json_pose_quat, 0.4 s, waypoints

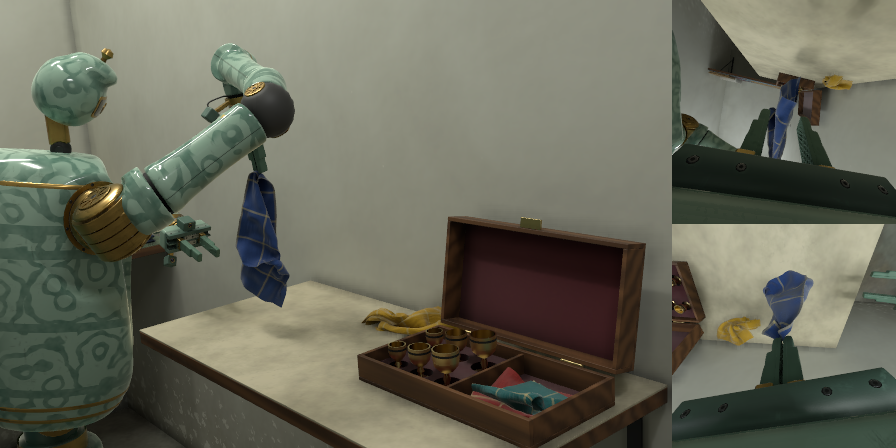R 481 -50 358, 16 -2 -99, -30 95 -7, 1. L 437 152 151, 4 -95 -30, 100 5 0, 36. Base. Camera -373 -1504 586, 57 80 -21, 80 -59 -8
{"right": {"position": [0.481, -0.050, 0.358], "rotation": [0.076, -0.156, 0.985, -0.022], "gripper": 0.001}, "left": {"position": [0.437, 0.152, 0.151], "rotation": [0.428, 0.557, 0.583, -0.408], "gripper": 0.036}, "base": [0.000, 0.000, 0.000]}

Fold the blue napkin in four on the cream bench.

{"right": {"position": [0.478, -0.049, 0.363], "rotation": [0.077, -0.146, 0.986, -0.019], "gripper": 0.000}, "left": {"position": [0.435, 0.154, 0.151], "rotation": [0.435, 0.557, 0.567, -0.423]}}
